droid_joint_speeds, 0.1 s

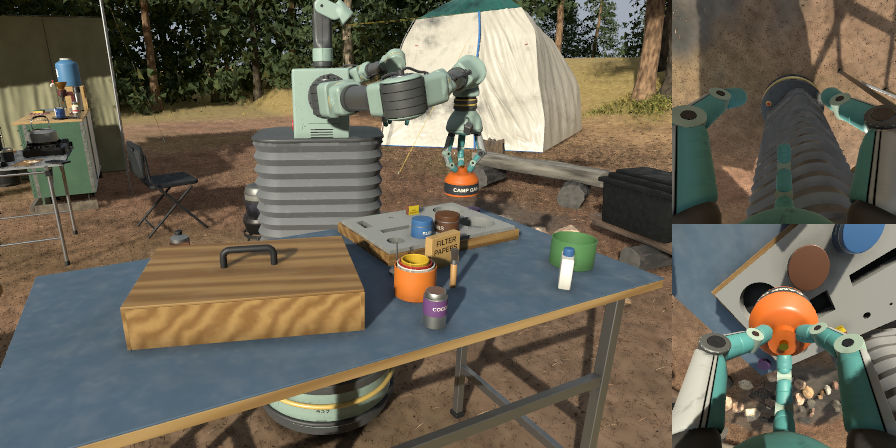R joints 96 68 -86 121 -123 118 52, 400 -336 199, 2 1 -100, -78 62 -1, 27, tips 0 -22 146, 19 11 146, -18 11 146. L joints 116 83 -95 132 -121 130 -12, 303 385 240, 0 1 -100, 96 -28 0, 85, tips 0 51 147, 44 -26 146, -44 -25 147. Torso joints 353. Base. Camera 58 -1594 462, 0 95 -32, 100 0 -2

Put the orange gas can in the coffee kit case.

[-0.04, -0.61, 0.06, 0.20, 0.03, -0.04, 0.83, 0.91, 0.000, 0.000, 0.000, 0.000, 0.000, 0.000, 0.000, 0.000, 0.000, 0.00, 0.00, 0.00, 0.00, 0.00, -0.01, 0.00, 0.39, 0.000, 0.000, 0.000, 0.000, 0.000, 0.000, 0.000, 0.000, 0.000, 0.002, 0.000, 0.000, 0.00]
